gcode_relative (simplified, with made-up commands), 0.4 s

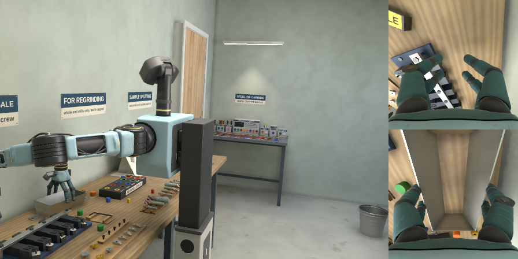R 554 12 60, 0 0 -100, 98 -20 0, 112, tips 19 -63 131, 19 65 131, -19 65 131, -19 -63 131. L 518 438 106, 0 0 -100, 94 -33 0, 37, tips 18 26 131, 19 -27 131, -19 -26 131, -19 26 131. Base. Camera -447 1257 623, 28 -95 -14, -96 -29 5

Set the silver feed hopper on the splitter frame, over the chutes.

T1 G91 G1 X-6.3 Y-17.9 Z69.7 A-0.1 B0.0 C-2.3 S96.5
T2 G91 G1 X0.1 Y0.1 Z-0.1 A0.0 B0.0 C0.0 S36.8
